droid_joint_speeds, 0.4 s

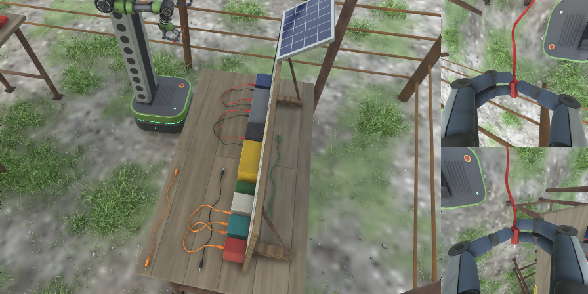R joints -6 -35 125 5 -109 7, 252 -191 982, 35 5 -93, 93 -1 35, 5, tips 0 -11 127, 12 11 130, -12 12 131. L joints -6 -35 125 5 -109 6, 252 190 982, 36 -6 -93, -93 -1 -36, 5, tips 0 11 127, 12 -11 130, -12 -12 130. Torso joints 838. Base. Camera 775 -1788 2248, -8 55 -83, 99 15 0

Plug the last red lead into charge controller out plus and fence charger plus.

[-0.01, 0.00, 0.00, 0.00, 0.00, 0.01, 1.00, 0.000, 0.000, 0.000, 0.000, 0.000, 0.000, 0.000, 0.000, 0.000, 0.00, 0.00, 0.00, 0.00, 0.00, 0.00, 1.00, 0.000, 0.000, 0.000, 0.000, 0.000, 0.000, 0.000, 0.000, 0.000, 0.000, -0.009, -0.170, 0.524]
